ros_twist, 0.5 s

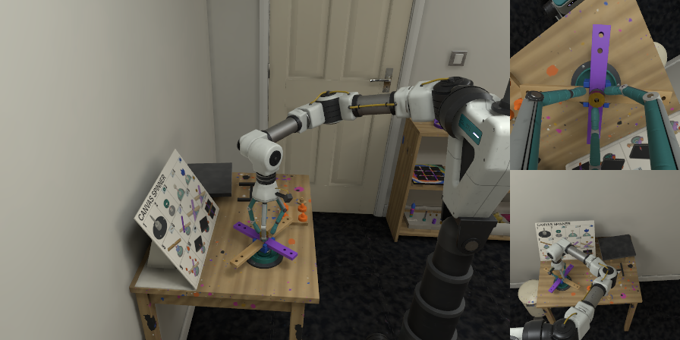R 548 -115 93, 0 0 -100, 89 46 0, 38, tips 0 -25 199, 22 13 199, -22 13 199. Base. Camera 506 871 900, 7 -86 -50, -100 -7 0

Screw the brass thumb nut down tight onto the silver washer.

twist: {linear: {x: 0.000, y: 0.001, z: -0.001}, angular: {x: 0.00, y: 0.00, z: -0.04}}
gripper: {position: 0.029}
thumb: {thumb_x: 0.000, thumb_y: 0.007, thumb_z: 0.000}
index: {index_x: -0.008, index_y: -0.005, index_z: 0.000}
middle: {middle_x: 0.008, middle_y: -0.004, middle_z: 0.000}
cmd_vel: {linear: {x: 0.000, y: 0.000}, angular: {z: 0.000}}
